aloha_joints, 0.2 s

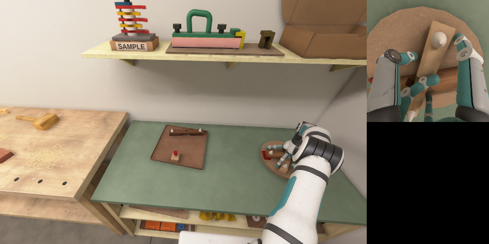R joints 35 65 54 -2 62 -53, 632 -417 47, -3 -2 -100, 95 31 -4, 158, tips 0 -48 147, 84 -28 147, 74 101 122, -50 75 147, 14 5 120. Torso joints 781. Base. Camera 28 190 831, 76 6 -65, 8 -100 0
[0.618, 1.127, 0.939, -0.035, 1.090, -0.919, 1.00, 0.000, -0.048, 0.147, 0.084, -0.028, 0.147, 0.074, 0.101, 0.122, -0.050, 0.075, 0.147, 0.014, 0.005, 0.120, 0.781, 0.000, 0.000, 0.000]

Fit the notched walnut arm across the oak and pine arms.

[0.613, 1.102, 0.947, -0.035, 1.108, -0.913, 1.00, 0.000, -0.047, 0.147, 0.085, -0.028, 0.147, 0.074, 0.101, 0.123, -0.053, 0.075, 0.146, 0.014, 0.005, 0.120, 0.781, 0.000, 0.000, 0.000]
